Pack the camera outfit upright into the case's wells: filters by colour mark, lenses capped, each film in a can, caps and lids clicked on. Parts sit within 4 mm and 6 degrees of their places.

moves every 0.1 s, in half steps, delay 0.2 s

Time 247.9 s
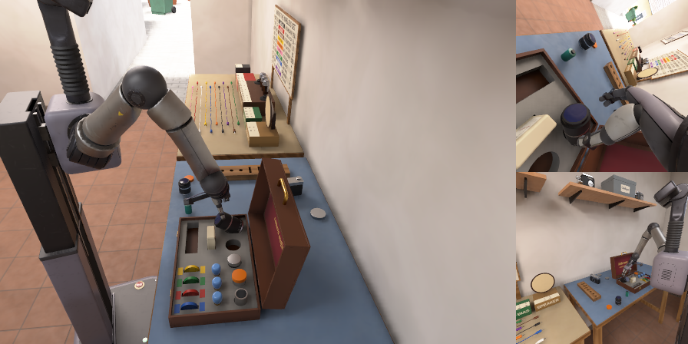C534 R480669449521598502489500599070t513498605i520580606m505580605r491534555e444560417

hold
R498520500t500502500m500499500
R500542498502500498500t500509501i500497500m500496500r500500499
R500560498t500502500i500499500m500498500r501500500
R500562498t500508500i500496500m500495500r500500498
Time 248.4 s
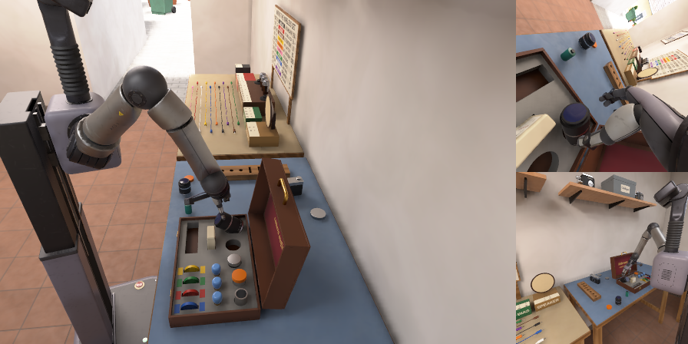C534 R481670449521598502489500599069t513499605i520580606m505580605r491534555e444561417

R498550500t500501499i500496500m500495500r500500501
R498532502t500502500m500495500
R497514504t499503500i500496500m500495500r500500501
Ri500496500m500495500
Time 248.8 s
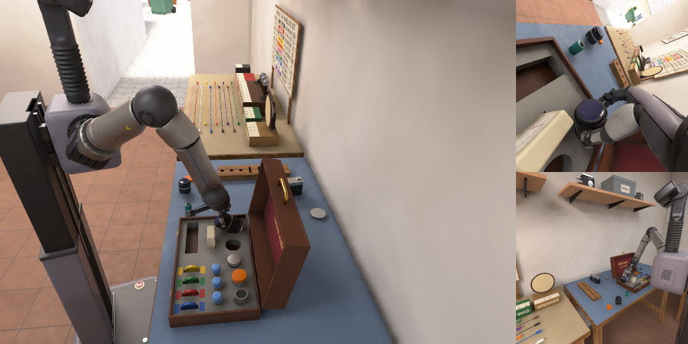C534 R481680449521598503489499599057t513506605i520576606m505575605r492534554e450569412

R498500502i500496500m500500499
Rt500498500i500496500m500501500
Ri500500499
Rt501506500i500498500m500495500r500500499
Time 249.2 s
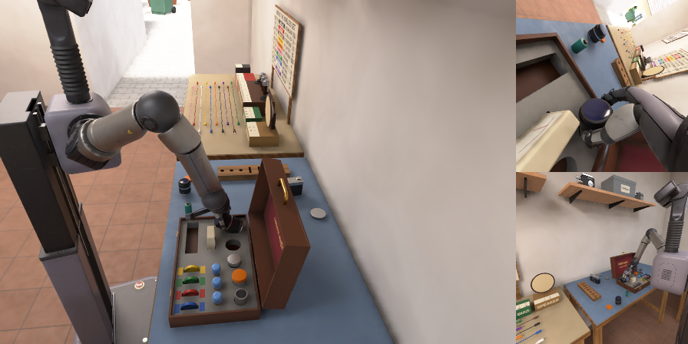C534 R481682449521598503489499599053t512506605i520572606m505572605r492534556e451571411

Rt501515499i499494500m500492499r500500498
Rt501521497i499490499m500490498r500500497
Ri499491499m500490498
Rt501520497i499489499m500488498r500500498
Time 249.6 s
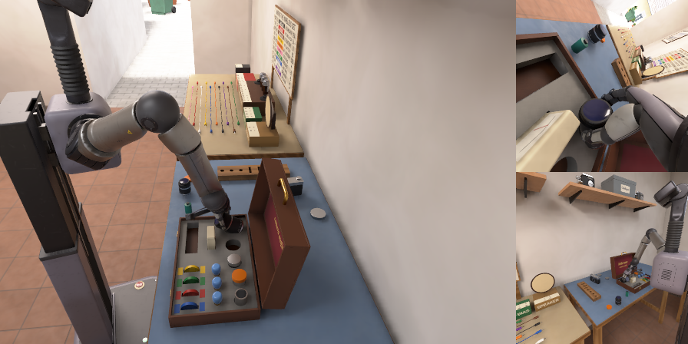C534 R481682449521598503489499599051t513507605i520571605m505571605r492534554e451571411

Rr500500498
Rr500500498
Rr500500498
hold
Rt501521497i500490499r500501498
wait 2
Rr500501499
hold
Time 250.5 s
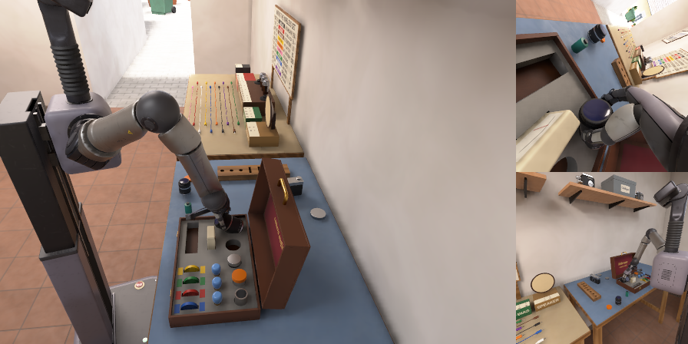C534 R481682449521598503489499599050t513508605i520570605m506570605r492535548e451571411

hold
R498486500r500501499
R498474500
R498458502
R496448501
R496436501e467452524
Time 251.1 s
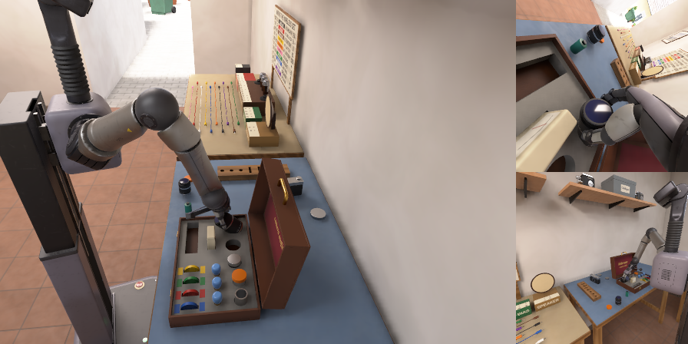C534 R481680449521598503489499599050t512508605i521570605m506570605r492536547e450570412

R498432500500500502500e464452526
R500448502501510506500
R500472502502520514500
R501492504506530519500
